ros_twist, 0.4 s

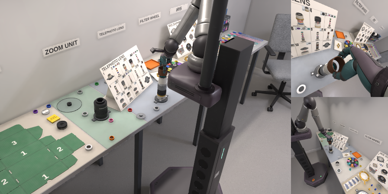R 395 -123 233, 0 0 -100, 76 -65 0, 53, tips 14 12 125, 24 80 126, 6 79 126, -10 43 56, -22 41 51. Base. Camera -538 1065 1056, 55 -61 -57, -73 -69 3

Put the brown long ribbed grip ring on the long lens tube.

twist: {linear: {x: -0.003, y: -0.002, z: -0.045}, angular: {x: 0.00, y: 0.00, z: 0.00}}
gripper: {position: 0.038}
thumb: {thumb_x: 0.000, thumb_y: 0.000, thumb_z: 0.000}
index: {index_x: 0.000, index_y: 0.000, index_z: 0.000}
middle: {middle_x: 0.000, middle_y: 0.000, middle_z: 0.000}
ring: {ring_x: 0.000, ring_y: 0.000, ring_z: 0.000}
little: {little_x: 0.000, little_y: 0.000, little_z: 0.000}
cmd_vel: {linear: {x: 0.000, y: 0.000}, angular: {z: 0.000}}
